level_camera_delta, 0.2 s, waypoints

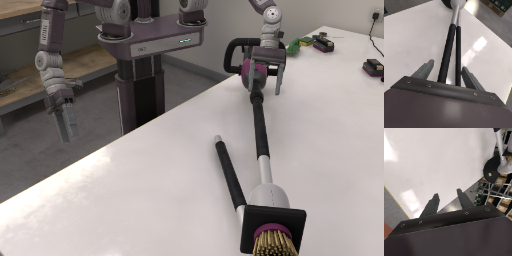R -383 668 976, 32 71 -63, 67 -64 -38, 53. L 256 572 1135, -13 75 -65, -99 -7 13, 82. Camera 1704, 1 54 84, 100 -1 0

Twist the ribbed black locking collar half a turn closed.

done
